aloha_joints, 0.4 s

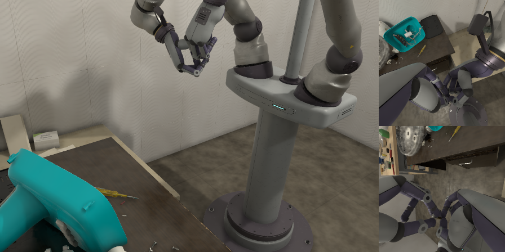R joints -14 45 74 39 76 34, 461 38 1000, -68 74 -4, 40 33 -85, 0, tips 17 42 113, 24 57 114, 6 32 79, -11 28 71. L joints -30 36 74 -13 73 44, 491 37 1031, -54 -23 -81, -82 -6 56, 3, tips 17 -38 137, 23 -59 138, 5 -57 138, -11 -30 88. Camera 1171 747 1340, -58 -65 -49, -76 65 5
[-0.520, 0.623, 1.291, -0.221, 1.281, 0.762, 0.03, 0.017, -0.038, 0.137, 0.023, -0.059, 0.138, 0.005, -0.057, 0.138, -0.011, -0.030, 0.088, -0.240, 0.790, 1.284, 0.674, 1.331, 0.588, 0.00, 0.017, 0.042, 0.113, 0.024, 0.057, 0.114, 0.006, 0.032, 0.079, -0.011, 0.028, 0.071]

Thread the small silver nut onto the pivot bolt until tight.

[-0.325, 0.628, 1.204, 0.316, 1.247, -0.308, 0.01, 0.017, -0.047, 0.135, 0.023, -0.057, 0.137, 0.005, -0.055, 0.136, -0.011, -0.029, 0.080, -0.240, 0.790, 1.284, 0.674, 1.331, 0.588, 0.00, 0.018, 0.047, 0.109, 0.024, 0.053, 0.112, 0.005, 0.032, 0.079, -0.011, 0.028, 0.071]
